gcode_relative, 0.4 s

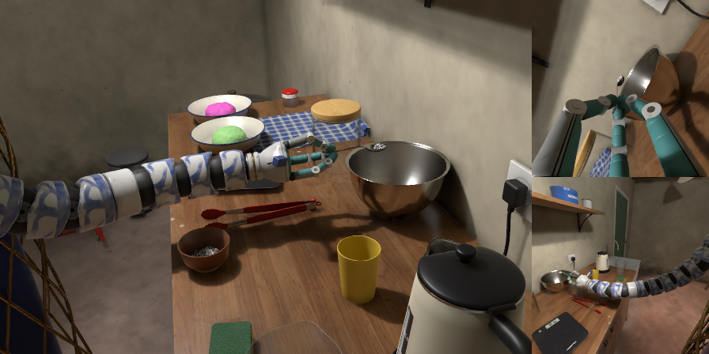R 585 535 159, 76 64 4, 1 6 -100, 0, tips 0 -13 145, 5 0 147, -5 0 147. Camera 1016 -288 594, -53 72 -46, 83 56 -8

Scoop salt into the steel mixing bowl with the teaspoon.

G91 G1 X6.0 Y3.4 Z-0.9 A-3.6 B4.8 C-0.2 S7.8
